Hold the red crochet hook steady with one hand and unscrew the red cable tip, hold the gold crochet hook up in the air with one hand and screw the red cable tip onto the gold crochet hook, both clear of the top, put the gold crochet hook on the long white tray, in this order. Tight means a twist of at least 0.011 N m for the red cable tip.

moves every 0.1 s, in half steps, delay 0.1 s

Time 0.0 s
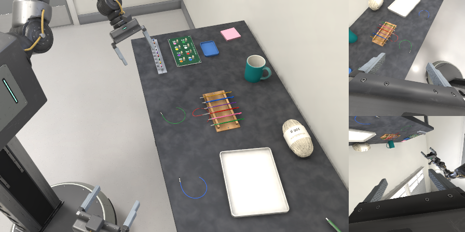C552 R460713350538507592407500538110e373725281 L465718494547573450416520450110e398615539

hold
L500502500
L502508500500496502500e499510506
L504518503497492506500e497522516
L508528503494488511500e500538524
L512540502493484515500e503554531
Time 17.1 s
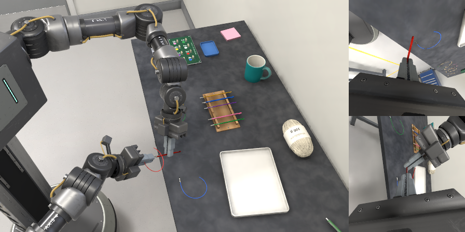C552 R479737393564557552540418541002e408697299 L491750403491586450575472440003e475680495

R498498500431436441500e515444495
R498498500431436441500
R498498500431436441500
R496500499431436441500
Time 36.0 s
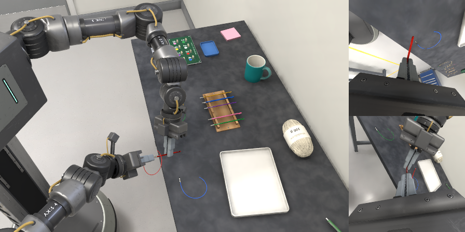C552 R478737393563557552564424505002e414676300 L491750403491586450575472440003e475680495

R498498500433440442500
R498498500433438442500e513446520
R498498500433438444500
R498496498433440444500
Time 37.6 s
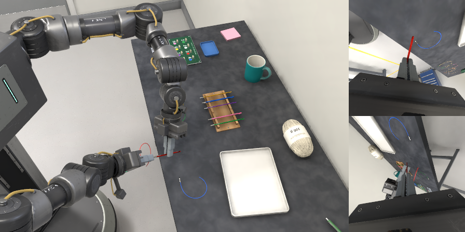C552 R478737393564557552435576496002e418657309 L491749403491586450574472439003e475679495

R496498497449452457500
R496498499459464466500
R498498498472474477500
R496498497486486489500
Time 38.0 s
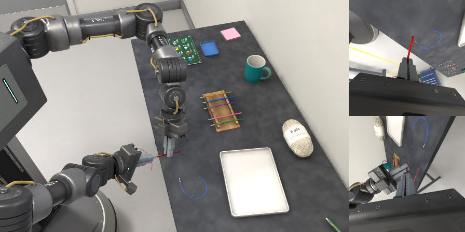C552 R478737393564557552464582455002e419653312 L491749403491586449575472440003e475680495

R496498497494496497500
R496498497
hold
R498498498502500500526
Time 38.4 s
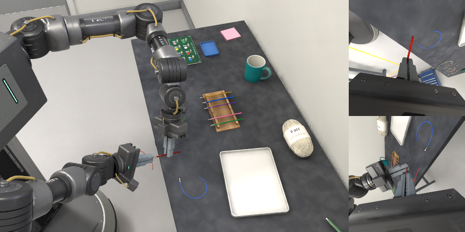C552 R478737393564557552472580447002e419652313 L491749403491586449574472439003e475680495

R500500500 L502502502
R500502500
R500500500500502502500
hold
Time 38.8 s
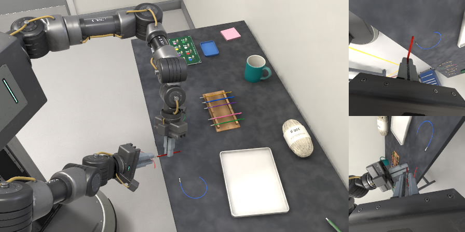C552 R478737393564557552472580447018e419653313 L492750404491586450575472440003e475680495

R493492495505504505500
R482486487511508508500
R474476477516514513500
R468472472521520518500
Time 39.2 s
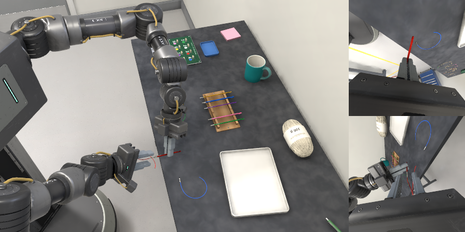C552 R476735392563557552466581452028e417651309 L492750404491586450575472440003e475680495

R470472474523522520500
R475478479528526523500
R486488487542538536500
R494496497558552549500
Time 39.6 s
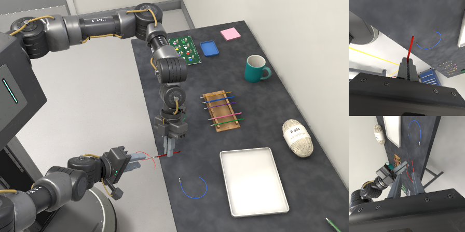C552 R471730387564557552450582471028e414649303 L491750403492586450575472440003e475680495

R500498500565560556500e494530477
R500500500567562558500
R500500500569562559500
R500500500569564559500e495536483
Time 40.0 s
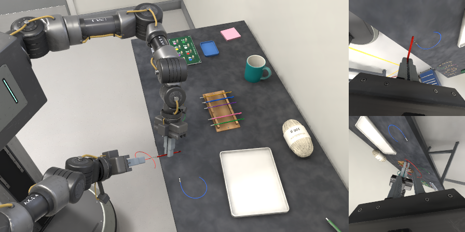C552 R470729387563557552424557531028e412655297 L492750403492586450575472440003e475679495

R500500500567562558500
R500500500567562558500
R500500500567562556500e494534487
R500498500569564557500
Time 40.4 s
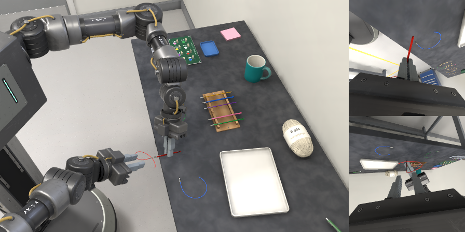C552 R470729387563557552443489581028e411665293 L491750403492586450575472440003e475679495

R498500500569564559500
R498500500569562559500
R500500500569562559500e493534493
R500500500567562556500
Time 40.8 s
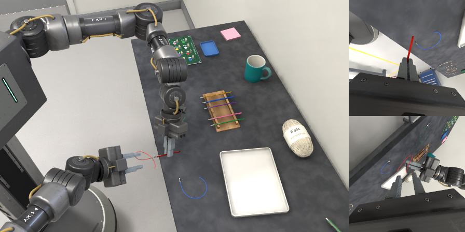C552 R470729387563557552498434575028e409673290 L491750403492586450575472440003e475679495

R500498500567562558500
R500498500567562558500
R500500500569562559500e492534497
R500500500569562557500
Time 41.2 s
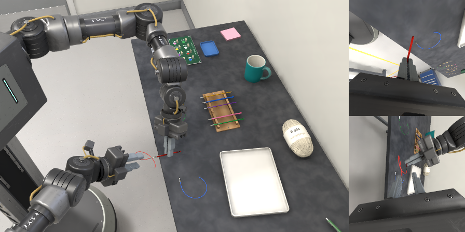C552 R470729387563557552548418532028e408679290 L492750403492586450575472440003e475679495

R500500500567562556500
R500500500567562558500
R500500500569562559500e493530503
R500500500569562559500
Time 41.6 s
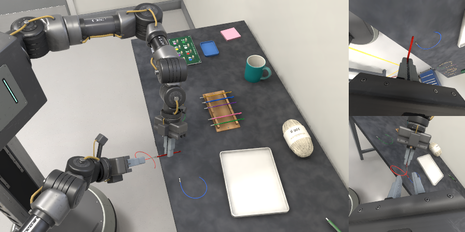C552 R470729386563557552577452458028e406688289 L491750403492586450575472440003e475679495

R500500500567562558500
R500500500567562558500
R500500500569564559500
R500500502569564559500e493532505
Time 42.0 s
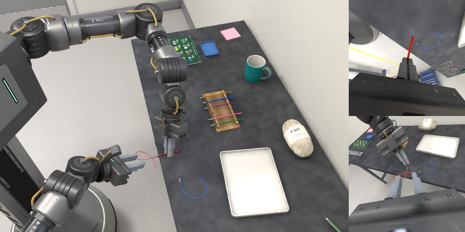C552 R470729386563557552555514418028e404696291 L491750403492586450575472440003e475679495

R500500502567562558500
R502500502564558554500
R509510508551546543500
R519520518535532531500
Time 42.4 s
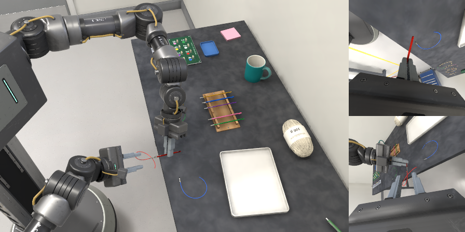C552 R470730387563557552503566425028e403703293 L491750403492586450575472440003e475680495

R526524523526524523500
R530526526523522518500
R524524523520518516500
R517516517514514513500
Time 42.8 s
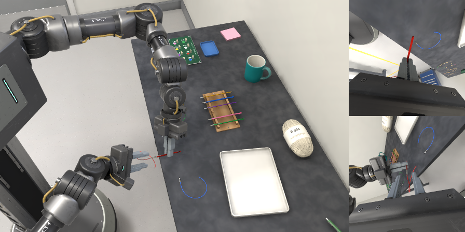C552 R475734391563557552481577439028e404708299 L492750403492586450575472440003e475679495

R510508510509510508500e504504511
R505504505506506503500
R502502500
hold
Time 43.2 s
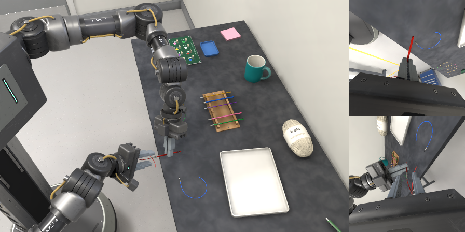C552 R478737393564557552471580447028e404710302 L491750403492586450575472440003e475679495

hold
R500500500500500500472
hold
hold
hold
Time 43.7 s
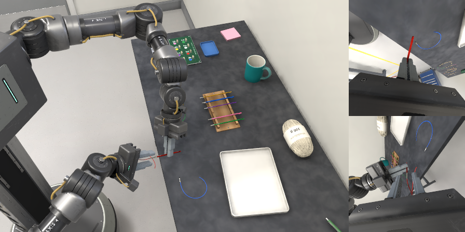C552 R478737393564557552471580447015e404710302 L491750403492586450575472440003e475679495

hold
hold
hold
hold
R498500500489490492500
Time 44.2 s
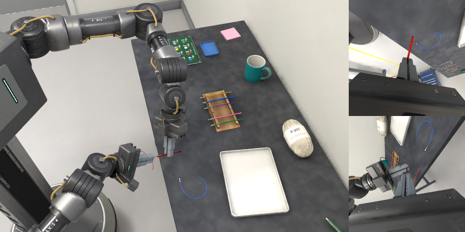C552 R478737393564557552471580447002e404710302 L491750403491586450575472440003e475679495

R498500500479480482500
R498500500465468469500
R500498500452456459500
R500498500440446451500e517452487
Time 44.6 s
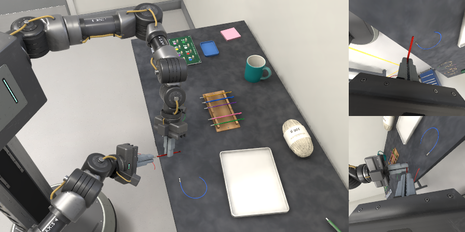C552 R478737393564557552494571430002e405708301 L491750403491586450575472439003e475680495

R500498500433438444500
R498498500429436441500
R498498500429436441500e516446491
R498498500429436441500
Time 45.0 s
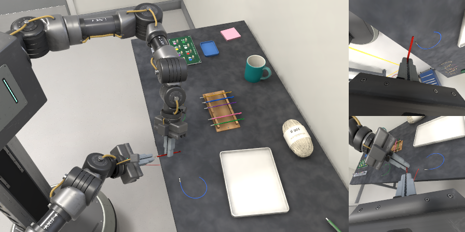C552 R478737393564557552550521416002e408698299 L491750403491586450575472440003e475679495

R498498500429436441500e517442497
R498498500429434439500
R500498500429434439500
R498498500429436441500e515440507
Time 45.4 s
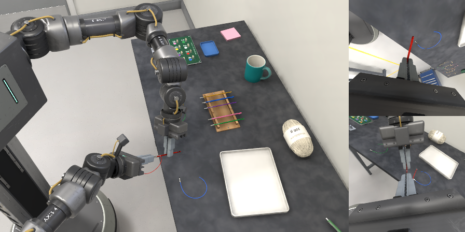C552 R478737393564557552577456454002e411687298 L491750403491586450575472440003e475680495

R498498498429436439500
R498498500427434439500
R498500500427436439500e513444517
R498498500429436441500
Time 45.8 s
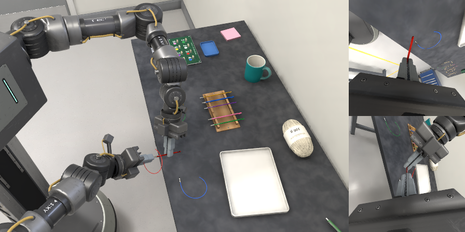C552 R478737393564557552555419522002e414676300 L491750403491586450574472439003e475680495

R498498498429436441500
R498498498429434441500e510446524
R498498498429434439500
R498498500429436439500
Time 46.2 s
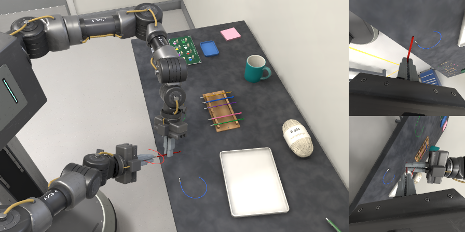C552 R478737393563557552497434575002e417664304 L491750403491586449575472440003e475680495

R498498500431436439500e504480513
R498498500429436441500e500496500
R496498497429436441500e499502496
R496500497429436439500e499504496
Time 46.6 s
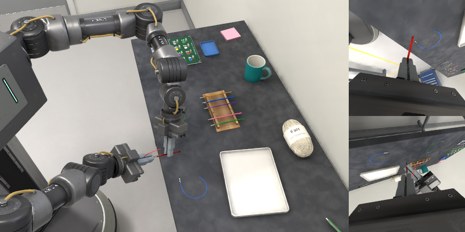C552 R478737393564557552437499578002e418659308 L491750403491586449574472439003e475679495

R498500498429434439500e498496498
R498498498429434441500e498494498
R498498498429434441500e497498493
R496498497429436439500e499502496
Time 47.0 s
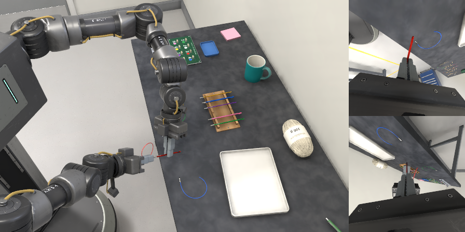C552 R478737393563557552423554534002e418658308 L491750403491586450575472440003e475680495

R496498497431436441500e500490502
R496498497436442446500
R498498498445450454500
R498498500458462464500
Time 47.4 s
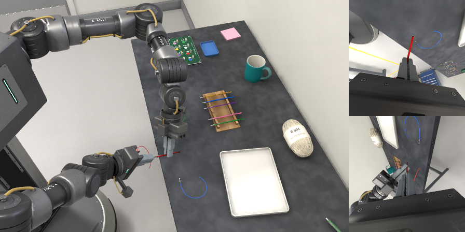C552 R478737393564557552455582465002e419655310 L491750403491586450575472439003e475680495

R498498498470474476500
R496498497484486487500
hold
hold
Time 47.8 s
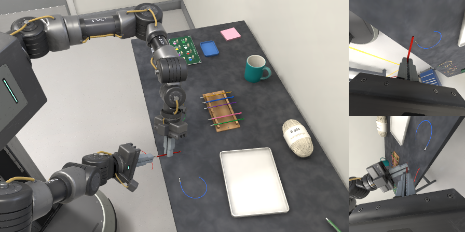C552 R478737393564557552470580448002e419652313 L491749403491586449575472439003e475680495

hold
R500500500500500500526
R502502500
hold
R498500498502502502500
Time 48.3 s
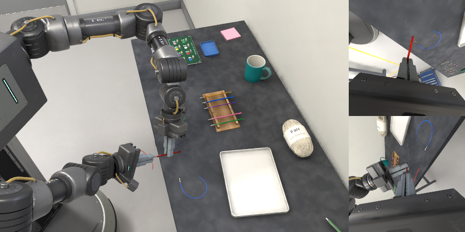C552 R478737393564557552471580448013e419653313 L491750404491586450575472440003e475680495

R491492492505506505500
R482484487509508508500
R473476479516514513500
R470474474521520518500
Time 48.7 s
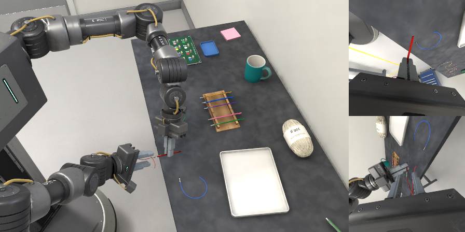C552 R476735391563557552465581453028e417651309 L492750404491586450575472440003e475680495

R470474474525522521500
R476478477528524523500
R486486487542538536500e488502474
R494494497556554550500
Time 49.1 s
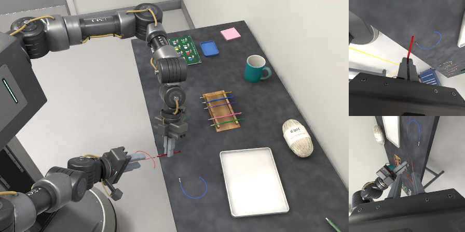C552 R470730386564557552446581478028e413650301 L491750403492586450575472440003e475680495

R500498502565560556500
R500502500569562559500
R500500498569562559500
R500500498569562559500e495534483
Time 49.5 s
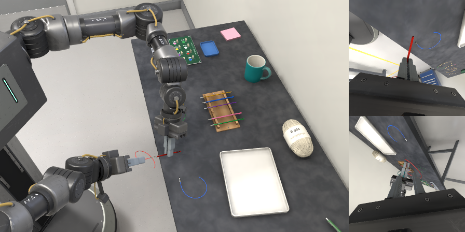C552 R470729387563557552423555533028e412655297 L491750404492586450575472440003e475679495

R500500500567562556500
R500500502567562556500
R500498502569564559500
R500498500569562559500e494530489
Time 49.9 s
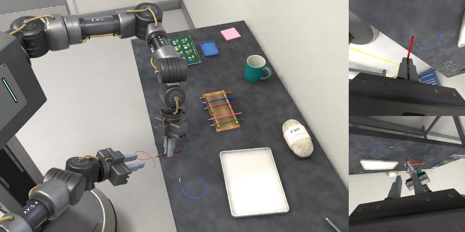C552 R470730387564557552439495579028e411663293 L491750403492586450575472440003e475679495

R498500500567562558500
R498500500567562558500
R500498500567562558500
R500500500567562556500
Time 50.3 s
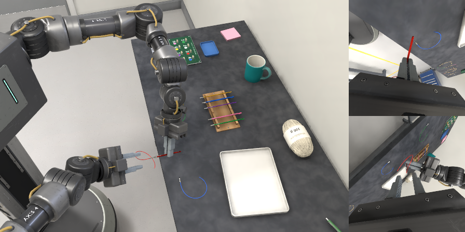C552 R470729387563557552492438578028e409670291 L491750403492586450575472440003e475680495

R500500500567562556500e493536495
R500500500569564559500
R500500500569564559500
R500500500569562559500e492536499
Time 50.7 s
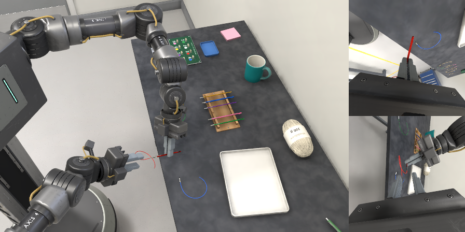C552 R470729386564557552549418530028e408678290 L491750403492586450575472440003e475679495

R500500500567562558500
R500500500569562559500
R500500500567562556500e492534499
R500500500567562556500
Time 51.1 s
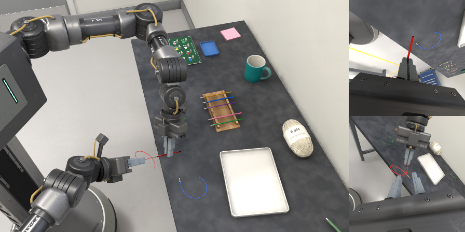C552 R470729387563557552577447464028e406686289 L491750403492586450575472440003e475679495

R498500502567562558500
R498500500569564559500
R500500500569562559500e493532507
R500500500569562559500
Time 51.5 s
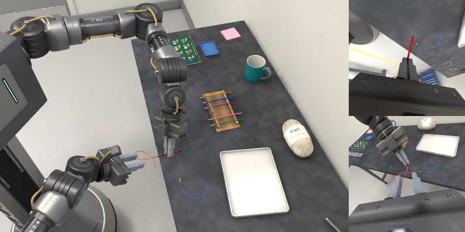C552 R470729386564557552554515417028e404695291 L491750403492586450575472440003e475680495

R500500500569562559500
R502502502566560554500
R510510510549546543500e501526518
R521518518533532530500
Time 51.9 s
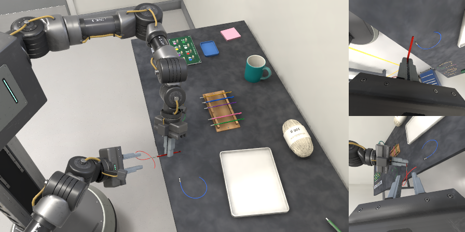C552 R470730387564557552501567426028e403702293 L491750403492586450575472440003e475680495

R526524523525524521500
R528526525523522518500
R525522521520518516500
R518516515516514513500
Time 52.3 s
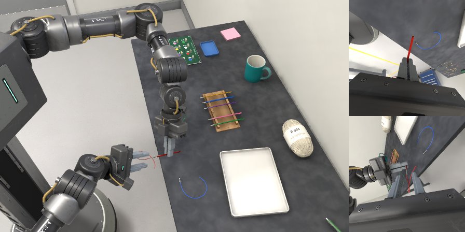C552 R475734391564557552479577440028e404707298 L492750404492586450575472440003e475680495

R510510510511508508500
R505504505506504503500
hold
R500500500500502500500
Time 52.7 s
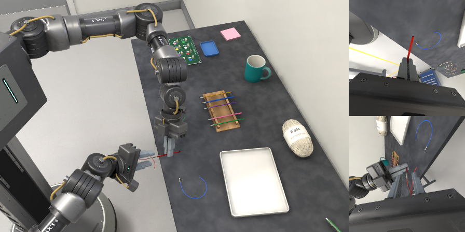C552 R478737393563557552470580449028e404710302 L491750403492586450575472440003e475680495

R500500500500500500472
R500500500500500500500
hold
hold
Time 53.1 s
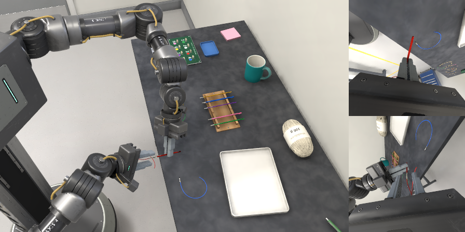C552 R478737393564557552470580449024e404710302 L491750403492586450575472440003e475680495

hold
hold
hold
hold
R498500500489490492500
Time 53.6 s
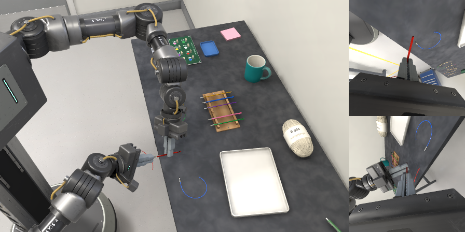C552 R478737393564557552470580449002e404710302 L491750403492586450575472440003e475680495

R498500500477480482500
R498500500465468469500e510470490
R498500500452456459500
R498500500440444451500
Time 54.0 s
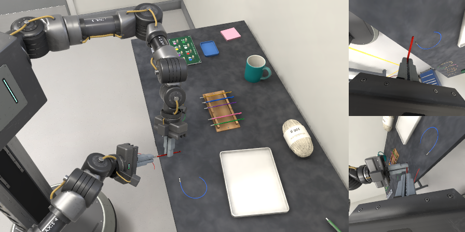C552 R478737393564557552493572431002e405707301 L491750403492586450575472439003e475680495

R498498500433438444500
R500498500429436441500e518444491
R498498500429436439500
R498498500429436439500
